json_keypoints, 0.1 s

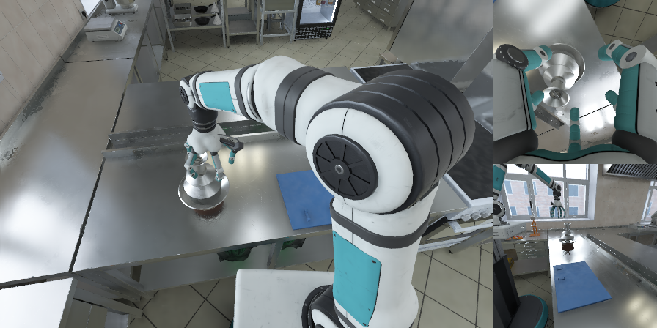R 456 313 1252, -2 2 -100, -20 98 2, 107, tips 0 -62 146, 59 -19 146, 36 50 147, -36 50 147, -59 -19 146. Base. Camera 18 191 1794, 63 2 -78, 3 -100 0
{"arm": {"points": [458.4, 310.9, 1372.1, 469.2, 250.5, 1250.8, 443.3, 375.3, 1253.4], "thumb": [0.0, -61.7, 146.4], "index": [58.8, -19.0, 146.3], "middle": [36.0, 49.9, 146.6], "ring": [-36.3, 50.1, 146.9], "little": [-58.7, -19.0, 146.3]}, "base": [0.0, 0.0, 0.000]}

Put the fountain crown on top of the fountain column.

{"done": true}
